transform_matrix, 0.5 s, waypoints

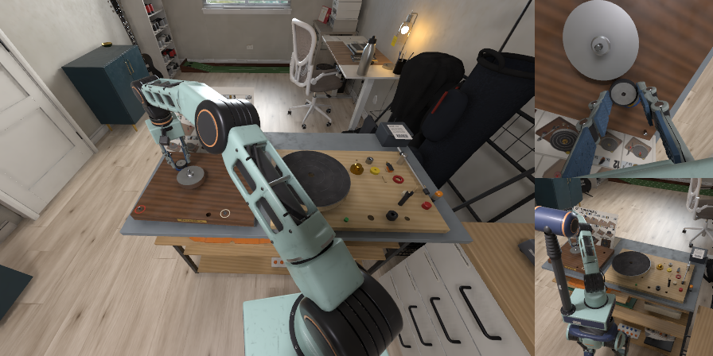R 613 382 108, 7 4 -100, -43 90 0, 43. Base. Camera -2 124 640, 66 -9 -74, -14 -99 0
matrix: -0.899 -0.431 0.075 0.613 -0.430 0.902 0.035 0.382 -0.083 0.000 -0.997 0.108; gripper: 0.043
base: 0.000 0.000 0.000

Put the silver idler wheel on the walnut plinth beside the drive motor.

matrix: -0.899 -0.431 0.075 0.612 -0.429 0.902 0.036 0.381 -0.083 0.000 -0.997 0.101; gripper: 0.033
